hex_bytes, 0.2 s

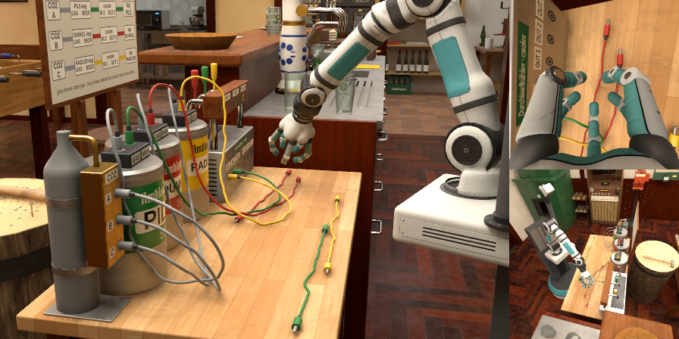R 98 432 1734, -24 82 52, 34 58 -74, 49, tips 0 -32 147, 31 -10 147, 19 26 147, -19 26 147, -30 -10 147. Base. Camera 547, 0 27 96, 100 0 0

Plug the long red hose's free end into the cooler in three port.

8867D88697088C493FB0E800800800800800800800800800800800800800800800800800800
